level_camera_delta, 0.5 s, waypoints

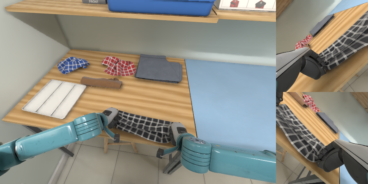R 150 538 202, 0 100 2, 16 -2 99, 5, tips 16 39 121, 21 58 123, 4 61 124. L -112 539 272, 1 100 3, -21 3 -98, 1, tips 16 -42 121, 20 -58 123, 4 -60 123. Base. Head 9 49. Camera 1332, 0 75 66, 100 0 0

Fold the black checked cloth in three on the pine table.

R501503505499500500495t501511496i500491498m500496499 L500504505500500500499t501491497i500508498m500505500 B500500500
